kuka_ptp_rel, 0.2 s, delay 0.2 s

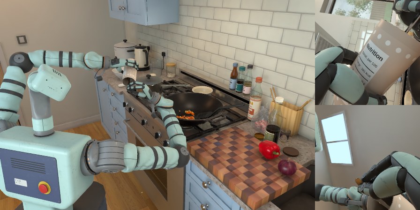R joints 52 53 -18 94 -12 84 62, 435 -173 308, -27 96 11, -23 -18 96, 0, tips 12 36 104, 17 44 106, 2 45 105. L joints 148 41 -111 86 -3 2 109, 553 -144 356, 64 -42 -65, 2 85 -53, 52, tips 13 -7 104, 18 -71 105, 4 -73 105. Torso joints 204. Camera -519 -593 721, 86 26 -44, 27 -96 -3

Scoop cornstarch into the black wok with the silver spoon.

R: PTP_REL {A1 0.37, A2 0.74, A3 0.77, A4 0.90, A5 0.36, A6 -0.44, A7 0.18}
L: PTP_REL {A1 0.01, A2 -0.38, A3 -0.26, A4 -1.90, A5 0.93, A6 3.46, A7 0.92}
L: GRIP(37.7)
